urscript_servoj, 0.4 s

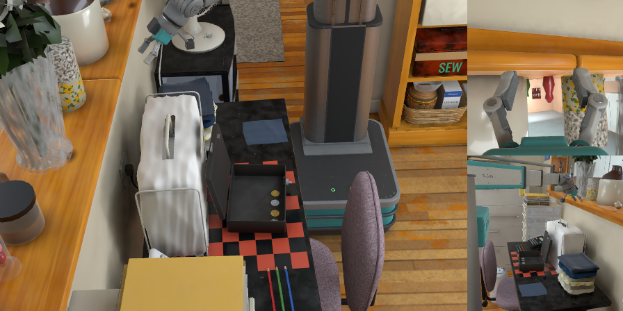R joints 48 114 148 -20 -47 29, 603 -679 510, 27 -67 -69, 93 37 1, 51. Torso joints 894. Camera 2024 -366 1431, -73 -4 -68, -1 100 -5
servoj([0.8309, 0.114, 0.148, -0.3510, -0.8238, 0.5035])
rq_move(68)
set_torso([0.894])

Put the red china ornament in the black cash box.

servoj([0.8092, 0.162, 0.195, -0.5413, -0.8926, 0.7692])
rq_move(104)
